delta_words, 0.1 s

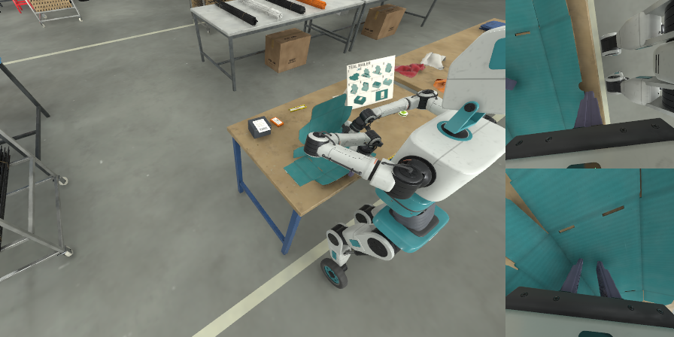R 484 923 905, -43 90 -1, 4 0 -100, 34. L 529 914 698, 1 100 0, 52 -1 -86, 0. Base. Camera 1721, -1 78 63, 100 1 0

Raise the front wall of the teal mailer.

R right 3 down 18 near 2 tipright 1 open 1 L left 11 up 22 away 16 tipaway 2 tipright 2 B500500500
